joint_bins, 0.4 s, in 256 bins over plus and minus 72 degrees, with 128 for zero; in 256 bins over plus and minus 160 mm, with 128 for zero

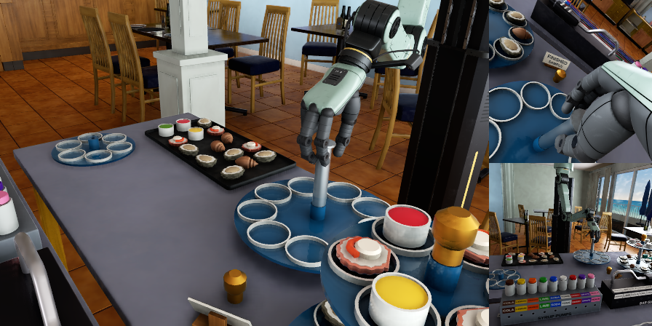R joints -43 14 97 -12 -77 19, 530 383 197, 0 0 -100, 92 38 0, 37, tips 19 30 148, 31 82 149, 8 91 150, -14 49 74. Torso joints 826. Base. Camera 903 1034 517, -27 -86 -43, -96 29 1

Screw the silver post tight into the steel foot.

141 130 125 167 128 67 76 129 129 128 128 127 129 128 125 128 128 128 130 128 128 128 128
